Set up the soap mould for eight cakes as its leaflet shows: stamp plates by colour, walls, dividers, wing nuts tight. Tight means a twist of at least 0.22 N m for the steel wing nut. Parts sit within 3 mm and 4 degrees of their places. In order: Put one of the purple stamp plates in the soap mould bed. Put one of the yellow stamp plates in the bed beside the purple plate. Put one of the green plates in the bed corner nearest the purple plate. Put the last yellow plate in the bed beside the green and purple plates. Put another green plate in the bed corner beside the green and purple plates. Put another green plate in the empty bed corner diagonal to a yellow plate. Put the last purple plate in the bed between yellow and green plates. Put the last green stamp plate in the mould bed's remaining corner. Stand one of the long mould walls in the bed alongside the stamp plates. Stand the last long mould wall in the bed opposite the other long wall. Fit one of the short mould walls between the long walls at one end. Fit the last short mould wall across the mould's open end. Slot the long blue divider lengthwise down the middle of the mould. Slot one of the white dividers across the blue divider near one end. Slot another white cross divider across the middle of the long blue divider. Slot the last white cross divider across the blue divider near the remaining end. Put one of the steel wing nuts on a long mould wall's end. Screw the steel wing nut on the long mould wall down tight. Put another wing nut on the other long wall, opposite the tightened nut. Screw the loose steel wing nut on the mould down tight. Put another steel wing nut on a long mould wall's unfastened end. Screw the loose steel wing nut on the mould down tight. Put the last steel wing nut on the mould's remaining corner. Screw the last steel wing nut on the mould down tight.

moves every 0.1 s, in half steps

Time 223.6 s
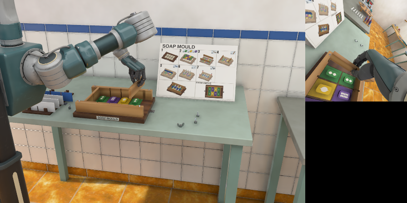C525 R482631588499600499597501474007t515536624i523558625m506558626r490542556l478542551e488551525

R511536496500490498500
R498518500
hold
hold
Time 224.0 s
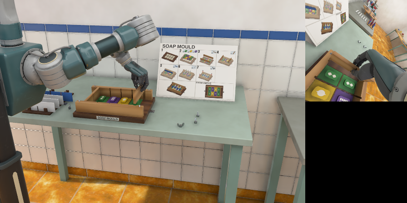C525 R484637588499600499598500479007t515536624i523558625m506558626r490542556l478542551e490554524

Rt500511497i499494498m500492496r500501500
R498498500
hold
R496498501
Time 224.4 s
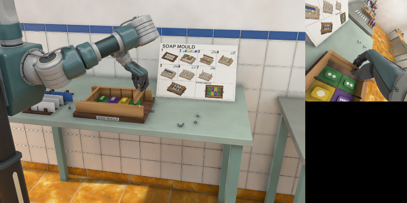C525 R484636588499600499598500479007t515535625i523558625m507557626r490543556l478542551e490554524

R495498503
hold
hold
hold
hold
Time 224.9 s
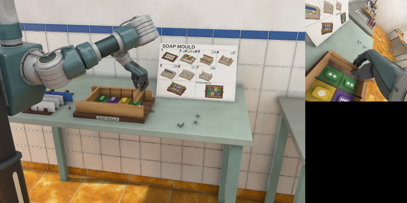C525 R484636588499600499598500479007t515535625i523558625m507557626r490543556l478542551e489554525

R496502497500498502500
R496506497499498504500
R496508499499498504500
R496508499
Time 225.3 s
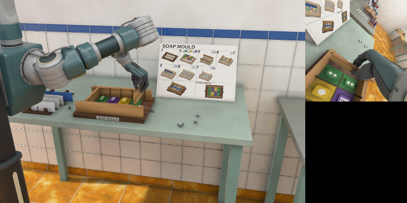C525 R483638588497600499598503480007t515535625i523558625m507557626r490543556l478542551e490555524

R496508499
R496508499
R498506500
R498504500
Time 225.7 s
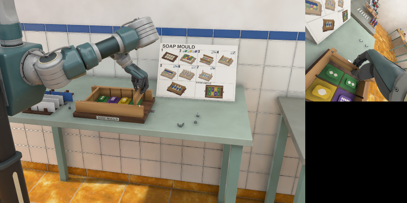C525 R483640588497600499598503480007t515535625i523558625m507557626r490543556l478542551e490556525

R498502498
R496502497
hold
hold
hold
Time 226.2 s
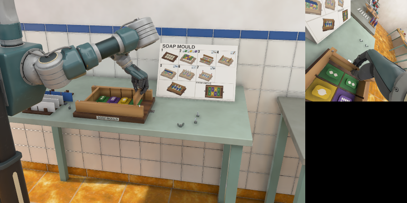C525 R483640588497600499598503480007t515535625i523558625m507557626r490543556l478542551e490556525

R498510500
R498522500502498500500
R498532500
R498536500
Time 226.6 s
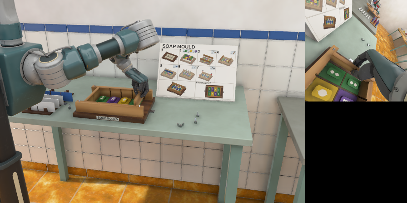C525 R483646588497600500598503481007t515535625i523558625m507557626r490543556l478542551e490558525

R498534500
R498528500e506526501
R498518500e509528495
R498512498e507524497
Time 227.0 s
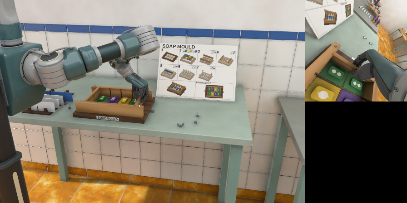C525 R483651588497600500598503481007t515535625i523558625m507557626r490543556l478542551e491563526

hold
Rt501513496m499494497
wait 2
Rt500506498i500497499m500497499
Rt500499500i500499500m501500500
Ri500501500m500501500
Rt500499500i500502500m500502500
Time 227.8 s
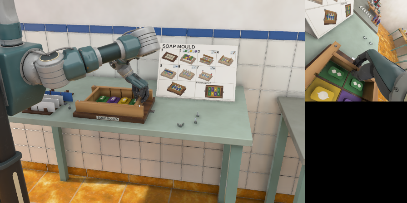C525 R484652588497600500598503481010t515533625i524559625m506558626r490543556l478542551e491564526

Rt500498500i500503500m500502500
Rt500498500i500503500m500503500
Rt500496500i500504500m500504500r500500503l500499503
Rt500497500i500502500r500499504
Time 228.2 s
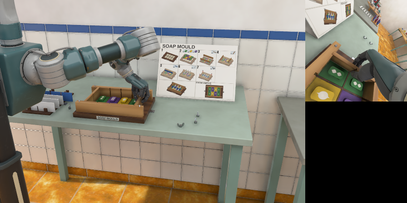C525 R483652588497600500598503481017t515530625i524563625m506562626r490543558l478541552e491565526

Rt500499499r500497505l501498506
Rr500498505l500499503
R498492500t500500499i500501500m500501499r500500504l500500503
R498480500t500499500r500501503l500500502
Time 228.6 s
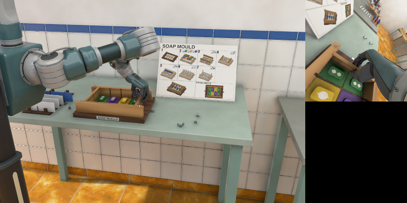C525 R484651588497600500598503481018t515530624i524563625m506564625r490541563l478540557e491564526

R492458499500498500500r500500502
R484434501500496500500r500500502
R456434511500484500500l500500501
R413458522500468500500r500499501
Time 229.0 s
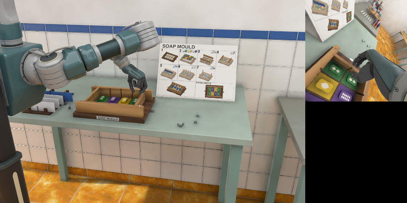C525 R478639589496600500599503489020t515529624i524564625m506564625r490541565l478540558e491559525

R383482529500456498500r500499501
R373494531500452498500l501499501
R373498531500452500500e456488557
R373500531500452500500
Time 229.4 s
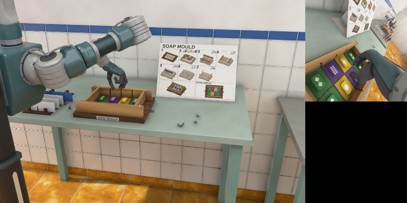C525 R452638596498600499597503523020t515529624i524564625m506564625r490540566l479539559e483556536

R373500531500452500500
R373500531500452500500
R373500531502450500500
R373498531502450500500
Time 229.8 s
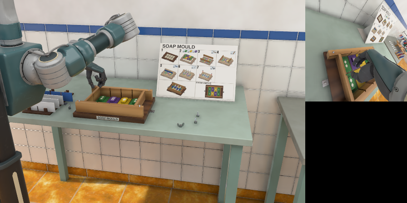C525 R425638603499600498583502556020t515529624i524564625m506564625r490540566l479539560e471555548

R375498529502452500500
R373498529502452500500
R373500529500452500500
R373500531500452500500
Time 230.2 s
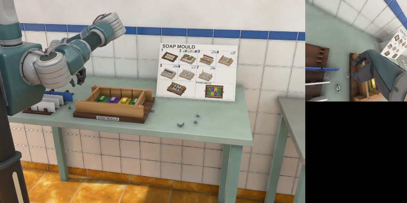C525 R399638610500600498558502581020t515529624i524564625m506564625r490540566l479539560e457556558

R375500531502452500500e435526538
R375498531504452501500e452562534
R388508527502456500500e464596530
R411526521502464500500e468598523
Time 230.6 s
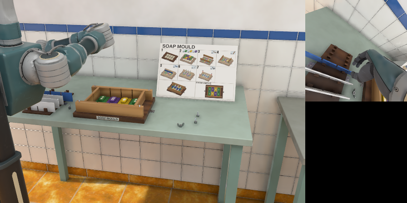C525 R375639617500600498528502596020t515529624i524564625m506564625r490540566l479539560e445568566

R443536515502478500500e475584514
R473534505502490500500e489572504
R496524501e502550498
R502512498e507524497
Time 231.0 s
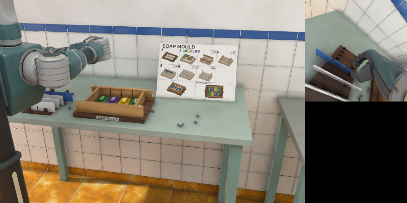C525 R369645618501600499521501598020t515529624i524564625m506564625r490540566l479539560e442582568

Re507508497
hold
hold
hold
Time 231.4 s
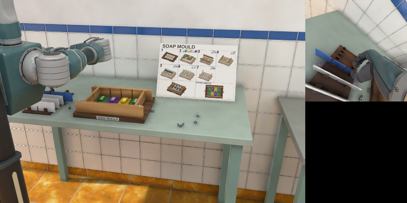C525 R369645618500600499521501598020t515529624i524564625m506564625r490540566l479539560e442583567

hold
hold
R501502496
hold
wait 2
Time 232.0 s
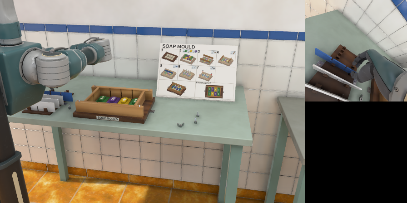C525 R370646618500600499521501598020t515529624i524564625m506564625r490540566l479539560e442583567

R498508498e502514498
R500518498e505526497
R500530498500498500500e503544494
R500534498e506552491
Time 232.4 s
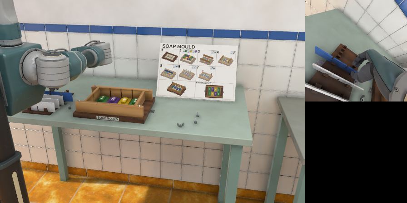C525 R370649618500600499521501598020t515529624i524564625m506564625r490540566l479539560e443588567

R501532496e499550492
R500524498t500503500i500497500m500498500e501538492
Rt500505500i500495500m500496500
R498504498
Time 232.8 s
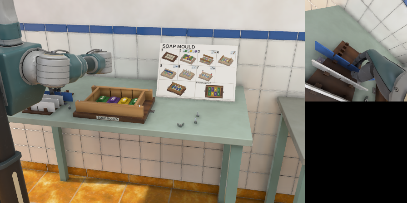C525 R370654618500600499521501598015t515531624i524562625m506562625r490540566l479539560e443596565

Rt500504500i500495500m500496500
Rt500504500i500495500m500496500
Rt500504500i500495500m500496500
Rt500504500i500495500m500496500
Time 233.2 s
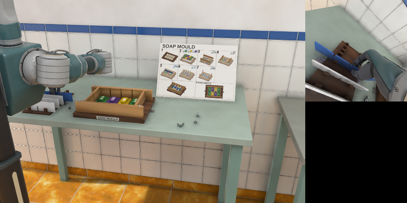C525 R370654618500600499521501598005t515536624i524556626m506557625r490540566l479539560e443596565

Rt500504500i500495500m500496500
Rt500504500i500499499m500496500
Rt500499500m500495500
Rt500505498i499495498m500499499r500500499
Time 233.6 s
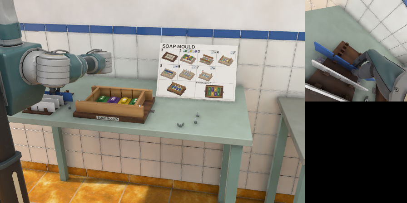C525 R370654618500600499521501598001t515538625i524555626m506554626r490540566l479539560e443596565

Rt501509497i498493499m500497498r500500498l500501498
R498498498t501513496i498492498m499496497r500500497l501500497
R498488498r500500497l501500497e502504498
R498474498i498492497r500500497l501500497e502504498
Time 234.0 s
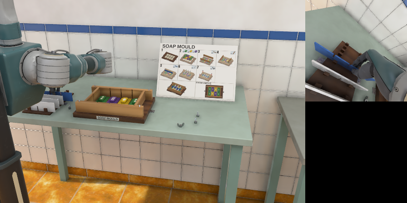C525 R370653618500600499520501598000t515539624i524553626m506554625r490540564l479539557e443596565

R501448496r500500497e506486501
R509424495r500500497l500500498e514466502
R530406491r500500497l500500498e535456496
R556408483e557454485
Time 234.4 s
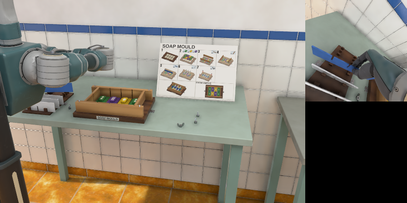C525 R372639617500600499521501598000t515539624i524553626m506554625r491540560l479539554e446591565

R585432476r500501497l500501498e582462469
R607460470e599478452
R617482467e604494439
R619494466i499493498r499501499l500501499
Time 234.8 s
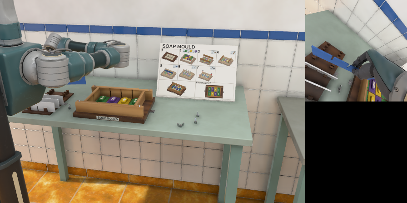C525 R393629611500600500521500598000t515539624i524553626m506554625r491540557l479540552e466585556

R617500467
R617500467
R617500467m500495497r500502499l500501499
R617500467e574504399
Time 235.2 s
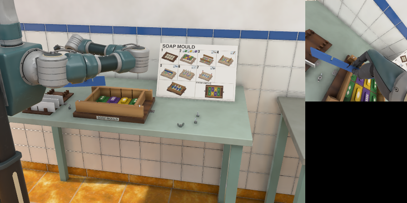C525 R419629604500600499521501598000t515539624i525552626m506555625r490541557l478541551e485585537

R615500467e567514392
R615500467
R617498467
R613500469500502500500
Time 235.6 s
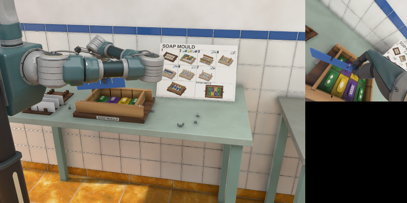C525 R444629597500600499520501598000t515539624i525552626m506555625r490543556l478542551e497586514

R596514472
R570528480
R539532488
R513528496
